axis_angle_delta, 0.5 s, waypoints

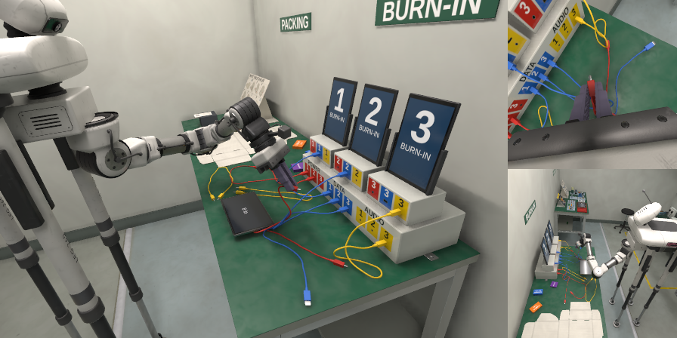R 700 -188 169, 37 -38 -85, -72 -70 0, 11. Base. Camera 456 -784 546, 22 87 -45, 95 -29 -10

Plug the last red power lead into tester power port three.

position: 5.7 12.7 -2.3; rotation: -0.01 -0.04 1.00 31.7; gripper: 0.0
base: 0.0 0.0 0.0
